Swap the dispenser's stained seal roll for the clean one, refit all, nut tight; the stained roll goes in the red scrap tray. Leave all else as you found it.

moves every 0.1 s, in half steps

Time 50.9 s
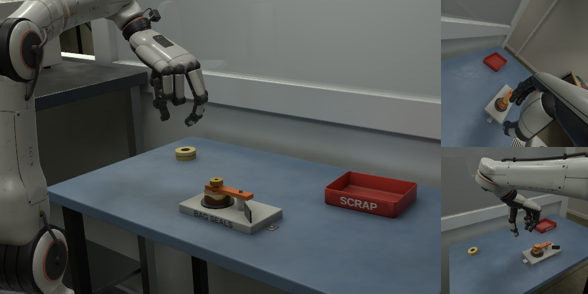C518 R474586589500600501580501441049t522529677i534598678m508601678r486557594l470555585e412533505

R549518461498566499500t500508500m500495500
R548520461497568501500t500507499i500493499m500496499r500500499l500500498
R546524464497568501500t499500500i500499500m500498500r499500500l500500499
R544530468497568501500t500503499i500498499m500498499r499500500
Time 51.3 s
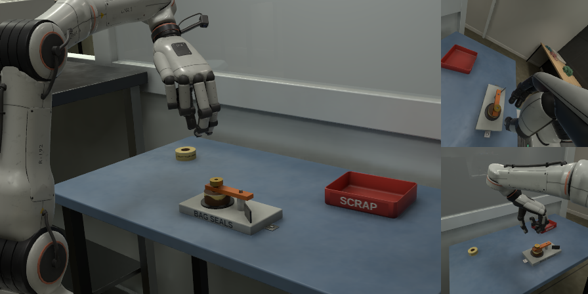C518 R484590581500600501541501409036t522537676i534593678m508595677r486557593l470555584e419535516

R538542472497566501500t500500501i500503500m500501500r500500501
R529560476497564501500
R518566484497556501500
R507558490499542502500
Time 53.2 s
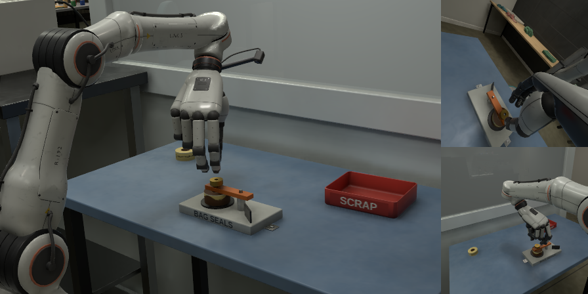C518 R491609575500600499475500403038t521537677i534596678m508596677r486557594l469555584e431541526

R505534498500540500500
R503536499502540501500
R501534498502526501500
R502526496502510501500t500505499i500499500m500498500
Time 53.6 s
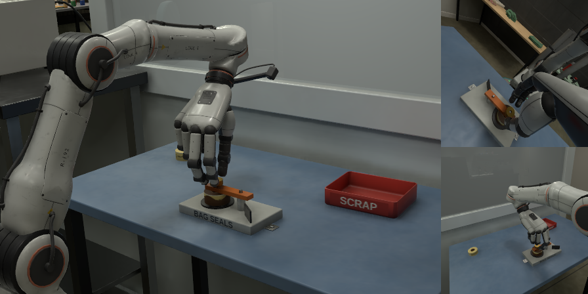C518 R492616576500600500454500411038t521537677i534596678m508596677r486557594l469555584e436543528

R499516497t500510500i500493501m500493501
Rt500506500i500490501m500489501
Rt499500500i500490500m500490500
Rt501509497i499499498m500499498r500500498l501500499
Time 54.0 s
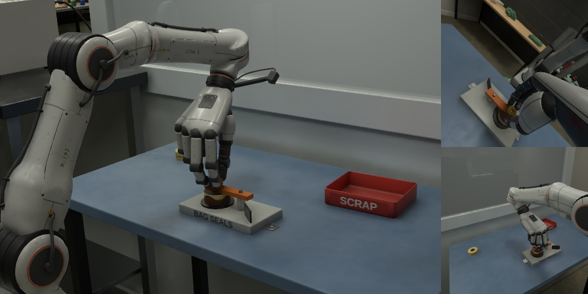C518 R492618576500600500453500412023t522542677i534587679m508586678r486557594l469555584e437543529

Rt502523492i499495496m500496495r500500496l501501497
Rt503535487i498490495m500491494r500500496l501501496
Rt504540484i498485495m499487494r500500496l501501496
Rt505539483i497484494m499487494r500500496l501501496
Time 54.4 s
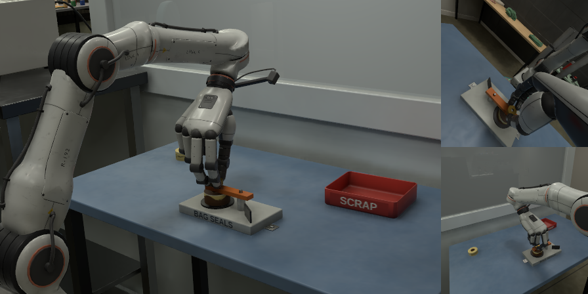C518 R492619576500600500453500412018t521546676i533587676m508585675r486557589l470556580e437543529

Rt505541483i497482494m499485494r500500496
R498496495t505541483r500501496l500501497
Rr500501496l500501497
Rt505542482r500501496l500501497
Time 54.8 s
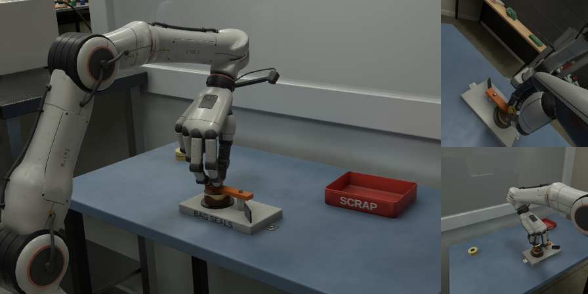C518 R492618576500600500453500412018t521546676i533586677m508584675r486558584l470558576e437543529

R498496495500494500500t505541483r499501496l500501497
R498496495500458500500
R498496495499420497500t504540483i498484494m500487494r499502498l500501498
R498496495499402497500
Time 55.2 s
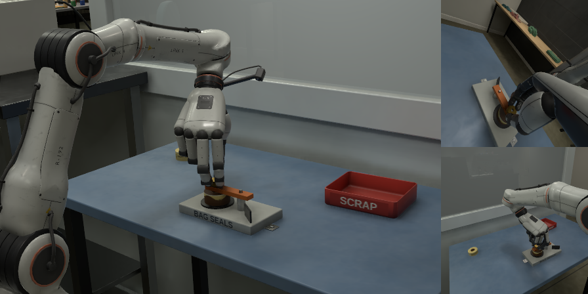C518 R492618576500600500492500400018t523546676i533586677m507584675r486559580l469559573e432541526

R500496496498400499500t502539484r500502499
R501496494498400499500
R501496494501400498500
R501496494501400498500
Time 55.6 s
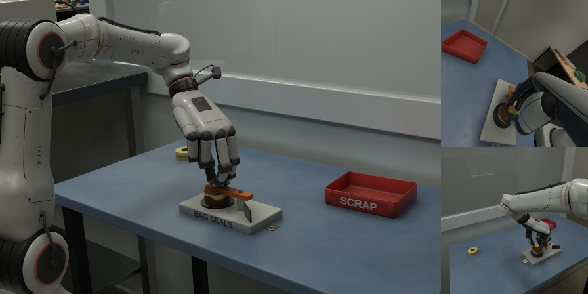C518 R491618576499600500555501416017t523547676i534586676m507584675r486560580l469559572e419534513

R501496494501400498500t502537485i497485495r500501499
R500496496501398498500
R500498496502400496500
R500498496502406496500
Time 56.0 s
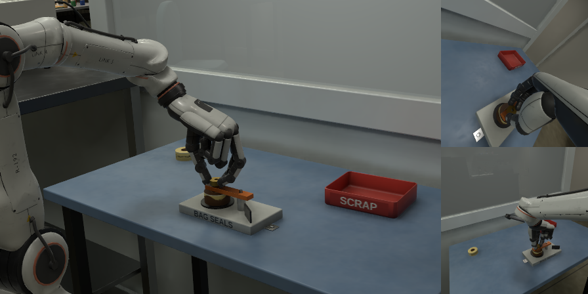C518 R491618576499600499599501486017t523547676i534587677m507584675r486561579l469559572e407532492

R502498496503414499500
R502498496503424499500t500536485
R500498496504436497500
R500498496504444497500
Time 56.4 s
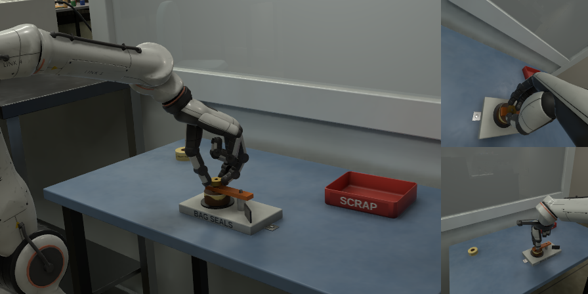C518 R491618576499600499592501539017t523547676i534587677m507585676r486561579l469559572e398534482

R502498496503448499500
R501498498503452499500
R501498498503458499500
R501498498500460500500t500535486
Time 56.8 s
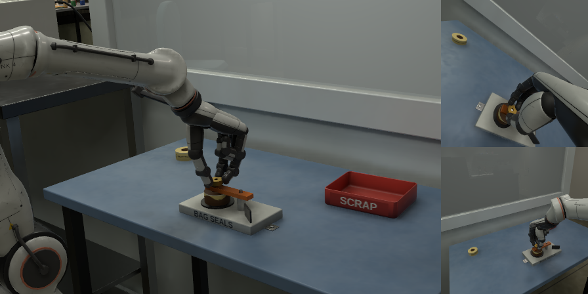C518 R491618576500600500575500566017t523547676i534587677m507585676r486561579l469559572e394535482

R501500498500458500500
R501500498502456501500
R501500498501456503500
R503500499501452503500
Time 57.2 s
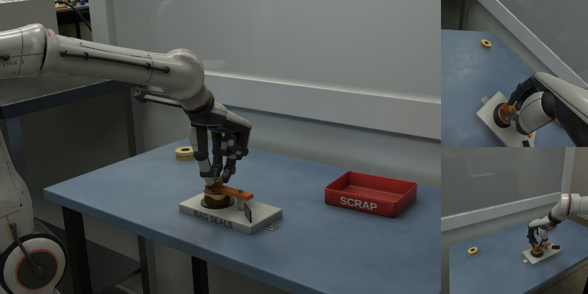C518 R491618575500600500546500589017t522548676i534587677m507585676r486561579l469559572e396534486

R500500500499448502500
R500500500499442502500t499534486i497485495
R500500500501436503500
R500500500501428503500
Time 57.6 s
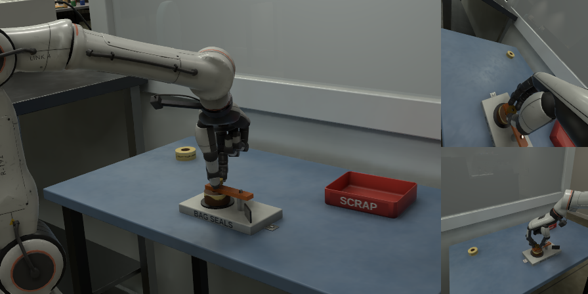C518 R492618575501600500502500600017t521548676i533587677m507585676r486561579l469559572e405532493

R500500500499422502500
R500500500496416503500
R500500500496412503500
R500500500498410504500
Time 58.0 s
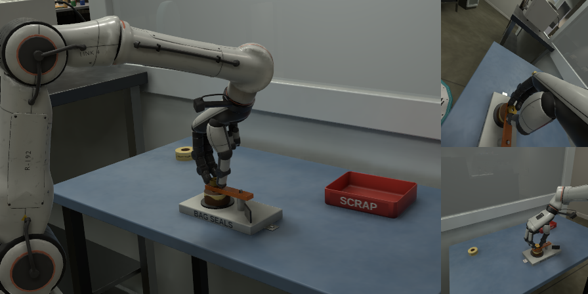C518 R492618575502600501441500581017t521547676i533587677m507585676r486561579l469559572e422534502

R500500500496410505500t501532487i498486495
R499500502496428505500t500516495i499493498m500493497
R497500501496458503500t500499500i499500500m500499500
R498500499496486503500i500501500m500501500
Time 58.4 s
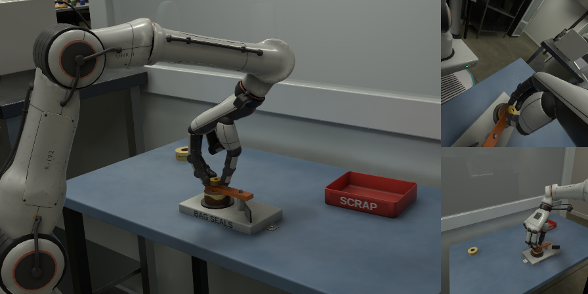C518 R492618576501600502413500549019t521546676i533587677m507585676r486561579l469559572e435537511

R498500499495506502500t499499500i500502500m500502500
R498500499497536501500t499500499i500502500m500503500
R497500496500568500500t500498499i500503500m500504500
R497498496501586498500t500495500i500505500m501505501r500497504l500499502
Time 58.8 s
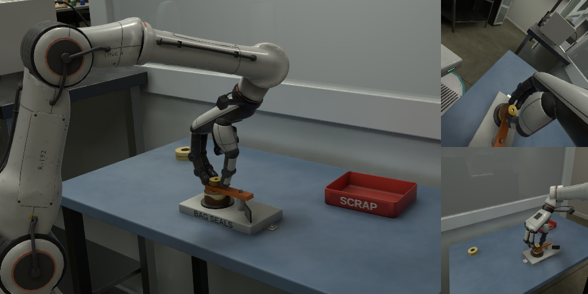C518 R492619576499600499434500575026t520543675i533591677m507589676r486561579l469559572e431536508

R497496496501590498500t501494501i500504501m501505502r500497509l501497508
R497496496504588497500t501496501i500502501r500498506l501498505
R499496497504586497500t500499501m501502501r500499504l501498508
R499496497502580496500t500501500r500500503l501499506
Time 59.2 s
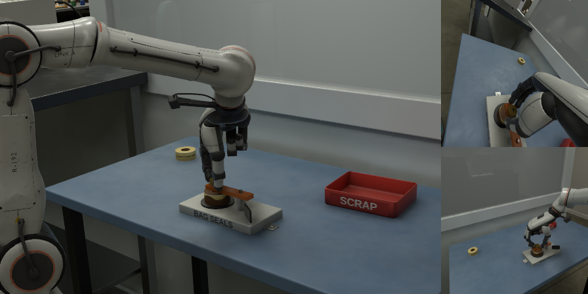C518 R492618576498600499493501600034t521538677i533594678m509593678r486557587l470556580e413532498

R498496499503574495500
R498498499503566495500r500500503
R496496498502560496500r500500503l500500501
R499496497502554496500r500500503
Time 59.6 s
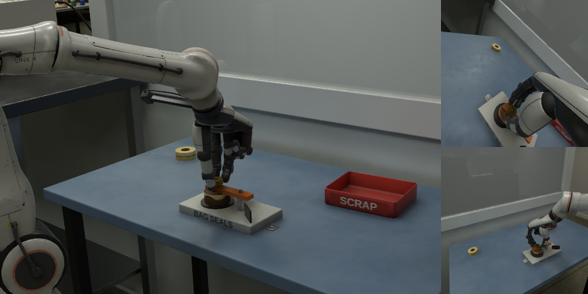C518 R492618576498600499540501592033t521539676i533594678m509594678r486557592l470556584e400533490

R499498497502550496500r500500503
R500498500500546496500
R500498500499542497500
R500498500501542498500
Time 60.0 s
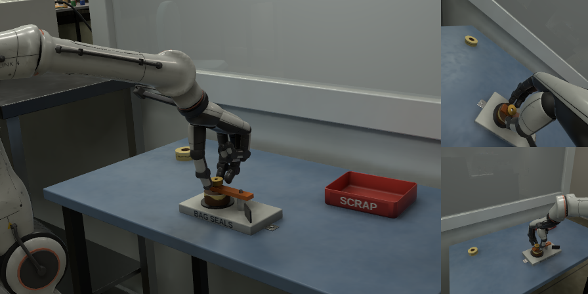C518 R492618575499600500569501572033t521539676i533594678m509594678r486557594l470556584e395534484

R498498499501542498500
R498498499499542497500
R500498500498544499500
R500498500498548499500
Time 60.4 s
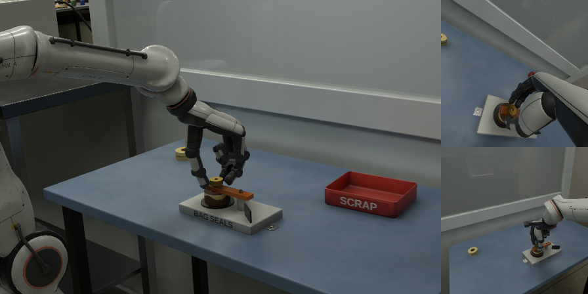C518 R491618575499600501589501545033t521539676i533594678m509594678r486557594l470556584e395535481

R500498500499552497500
R502498501499562497500
R502498501498574499500
R502500501497584501500
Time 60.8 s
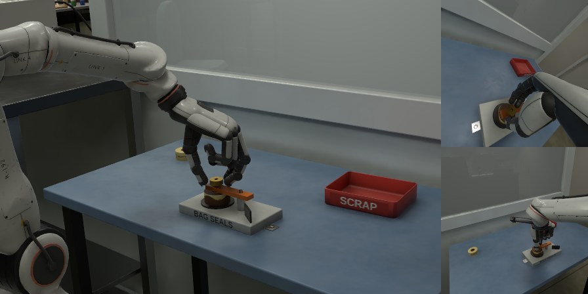C518 R491618575500600501600500497033t521539676i533594678m509594678r486557594l470556584e401533484

R502500501497594501500
R501500503497598501500
R501500503497598501500
R500502500496598503500
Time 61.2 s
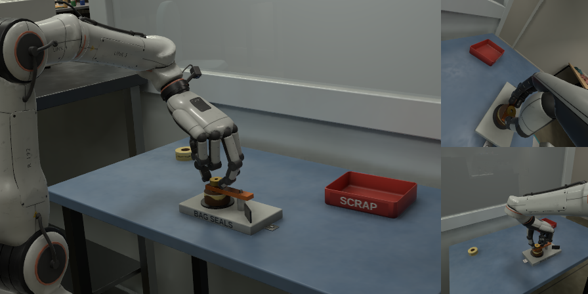C518 R492618576501600502571501430033t521539676i533594678m509594678r486557594l470556584e413533503

R500502500496598503500
R501502498496600503500
R501502498498598504500
R501502498499598502500
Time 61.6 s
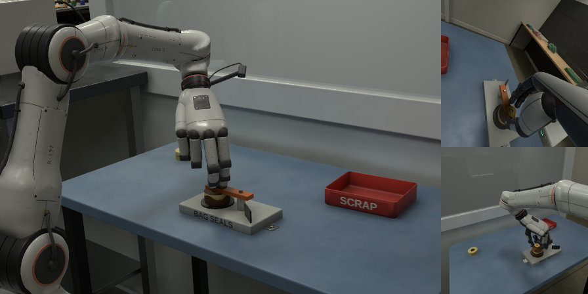C518 R492618576501600500505500400033t521539676i533594678m509594678r486557594l470556584e426538521

R501502498499600502500
R500502500501584503500t500504500i500495500m500495500
R503500499501552503500t500510500
R501498498501524503500i500495500m500495500
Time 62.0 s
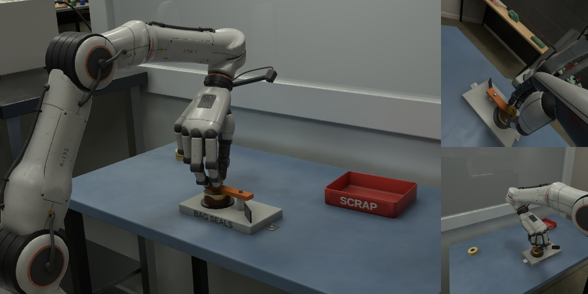C518 R492618576501600500454500411024t521544677i533589678m509589678r486557594l470556584e436543528

R499498497t500499500i500495500m500495500
Rt501505498i500498499m500497499
Rt502523493i499491497m499491496r500500497l501500498
Rt504538486i498485494m499485493r500500496l501501496
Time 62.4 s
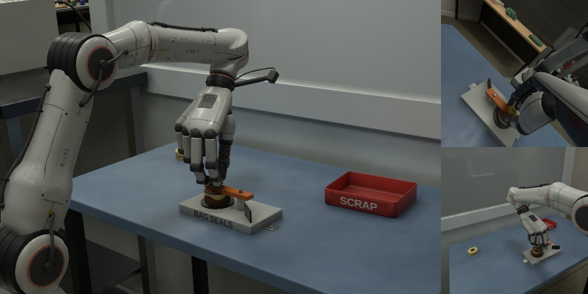C518 R492618576500600500453500412019t521545676i534586677m509586677r486557592l470556583e437543529

R499498497500482500500t505541484i497483494m499484492r500500496
R498498495500442500500r499500496l501501496
R498498495500410500500t504537485r499500496l501501497
R498498495498400499500t503536486m500485494r500500496l500501497
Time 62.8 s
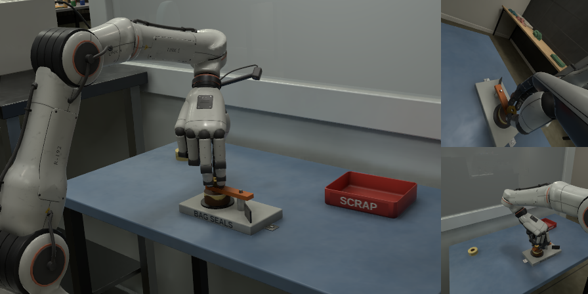C518 R492618576499600501490501401017t522547676i533585677m508585677r486557588l470557579e431540526

R498498495499400497500t502535486i498485495m500486494r500501496l500501497
R500498496499400497500t502534487i498486495m500487494r500501496l500501497
R500498496499398497500t502532488i498487496m499488495r500501496l500501497
R501498494501398498500t502531489i497488496r500501496l500501497
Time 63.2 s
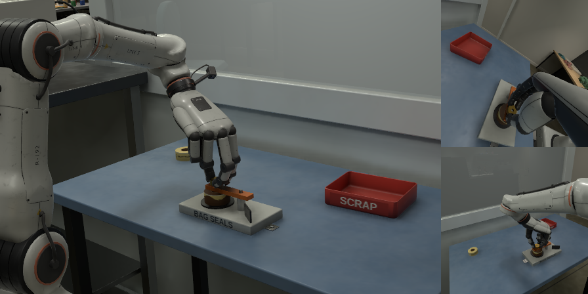C518 R492618576499600500561500421017t522547676i534585677m509585677r486558583l469558575e418534511

R501498494501400498500t502530489m500489495l500501497
R501498494501400498500t501529490r499502498
R500498496501404498500t501528490i498489496m500490496
R500500496501410498500r499502499
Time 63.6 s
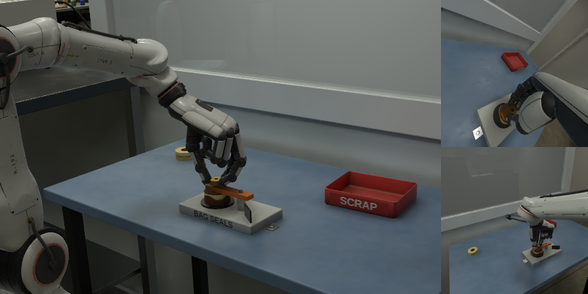C518 R491618576498600499600501492018t522547676i533586677m508586677r486560580l469560572e406533490

R500500496502416496500
R500500496504428497500t501529489i498488496m500489495
R502500496503438499500t501530489i498487496m500488495
R502500496503446499500
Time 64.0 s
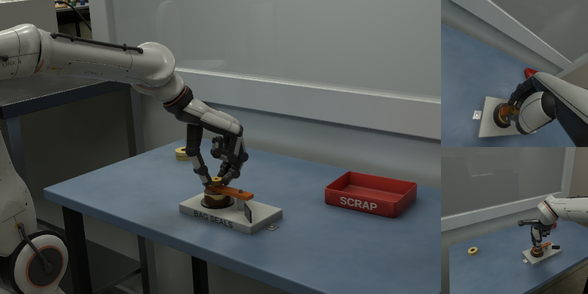C518 R491618576499600499590501544018t522547676i534586677m508586677r485561579l469560572e397534482

R502500496503452499500t501532488i497486495m500487494
R502500496503456499500
R502500496503458499500
R504500497502458501500t500531488
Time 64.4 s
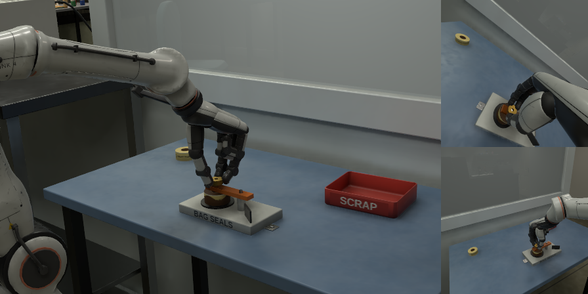C518 R491618576500600499573500568018t522547676i533586677m508586677r485561579l469560572e394535483

R503500499502458501500
R503500499500456500500
R501500498500454500500
R503500499502450501500
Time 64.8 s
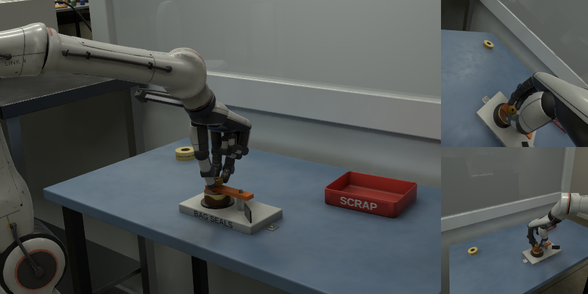C518 R491618576500600499543501590018t521547676i533586677m508586677r485561579l469560572e396534487

R503500499502444501500i498485495
R503500499502438501500
R503500499499432502500
R503500499499426502500
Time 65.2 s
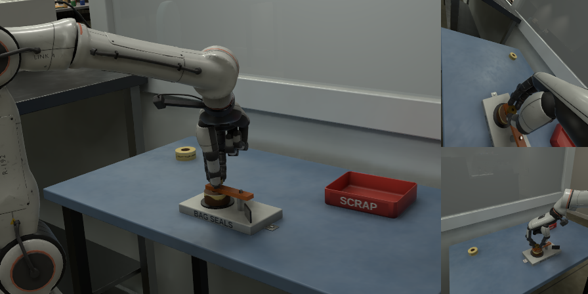C518 R492618575501600500496500600017t521547676i534586677m509586677r485561579l469560572e406532494

R502500501499420502500
R500500500498414504500
R500500500498410504500
R500500500498410504500t501530489i497487495
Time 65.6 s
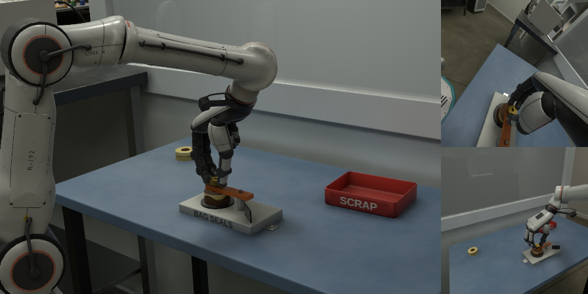C518 R492618575502600501436500577017t520547676i534586677m509587677r485561579l469560572e424534504

R500500500496414503500t501523493i498490497m500490496
R499500502496438503500t500508498i499497499m500496499
R499500502496470503500t501500500i500501500m500501500
R500502500498496504500t500499500i500501500
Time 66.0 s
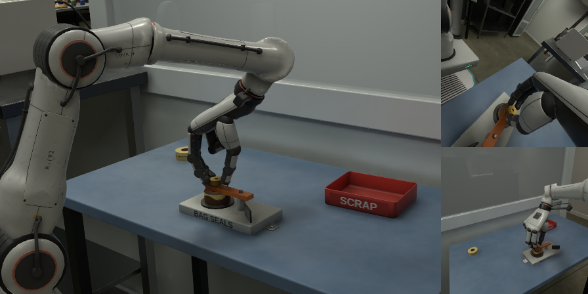C518 R492618576501600501412501548021t521545677i534587677m509587678r485561579l469560572e435538511

R498502499498516504500t500499500i500502500m500502500
R498500499499546502500t499499499i500502500m500503500
R499500497500574500500t500495499i500506500m500506500r500499502l500499502
R497498496501588498500t501494500i500507500r501496504
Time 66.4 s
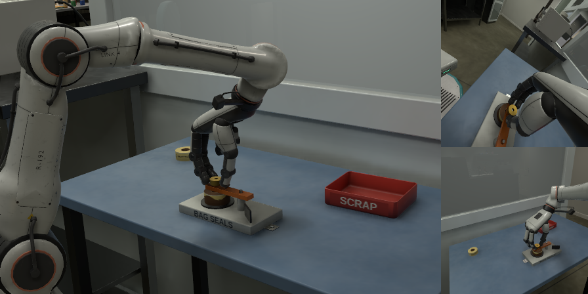C518 R492619576499600499439500579029t520542676i534591677m509592677r486560581l468559573e430535507

R497496496502590496500i500504500r500498508l501497507
R498496499504588495500t501498501i500501501r500499506l501499504
R499496497504584495500r500500504l501498507
R499496497502578496500t500501500r500500503l501499506
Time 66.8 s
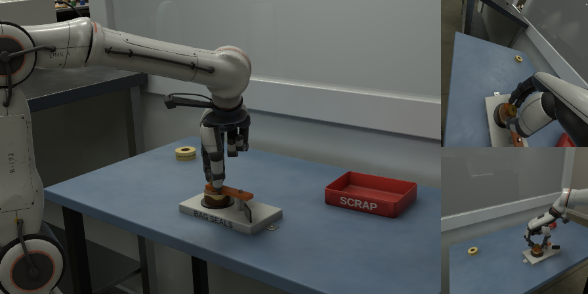C518 R492619576498600499499501600035t521538677i534594678m509594678r486558588l469556580e411532497

R498496499502570496500r500500503
R498496499503564495500r500500503
R498496499503558495500r500500503l501500502
R498496499502552496500r500500503
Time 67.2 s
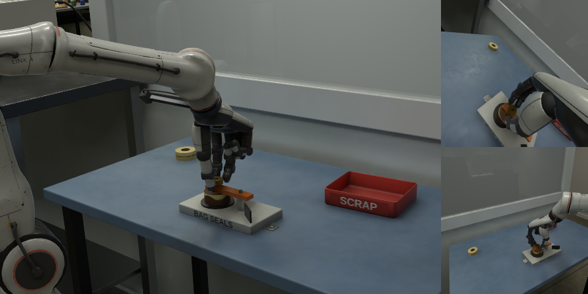C518 R492618576498600500544501590034t521539677i534594678m509594678r486557592l470556585e399533489

R498498499502546496500
R498498499500544496500
R500496500499542497500
R500496500499540497500
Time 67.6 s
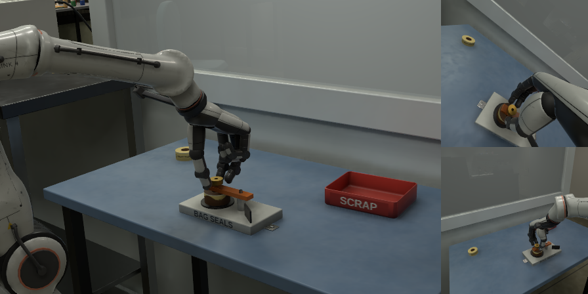C518 R492618575499600500571501570034t521539677i534594678m509594678r486558593l470556585e394534484

R500498500499542497500
R500498500501542498500
R500498500501544498500
R500498500498550499500
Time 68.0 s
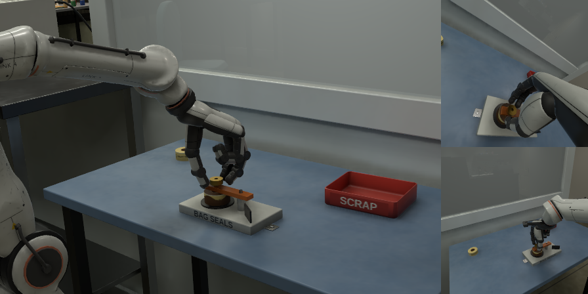C518 R491618575499600501591500543034t521539677i534594678m509594678r486558593l470556585e395535481

R500498500498556499500
R502498501498568499500
R500500500498580499500
R502500501498588499500
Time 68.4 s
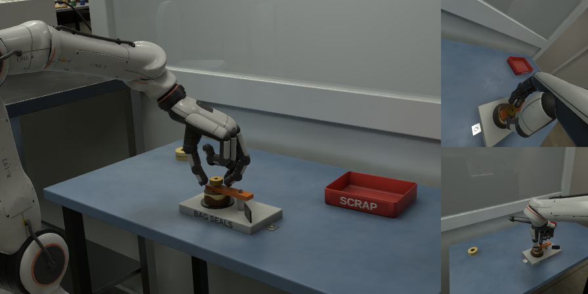C518 R492618575500600502599500489034t521539677i534594678m509594678r486558593l470556585e402533485

R502500501497596501500
R502500501496598503500
R499500502496598503500
R499502502496598503500
